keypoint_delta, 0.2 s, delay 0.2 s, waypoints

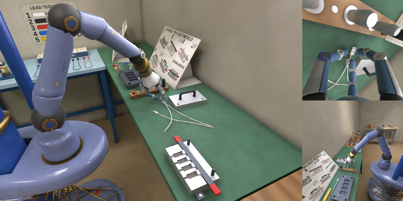R 23 505 814, 39 91 13, 90 -41 13, 28, tips 0 -22 147, 19 11 146, -19 11 147. Base. Camera 532, -2 55 83, 100 4 0

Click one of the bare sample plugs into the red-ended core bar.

R498500499495503500503499501t500500500i500500500m500500500 B500500500
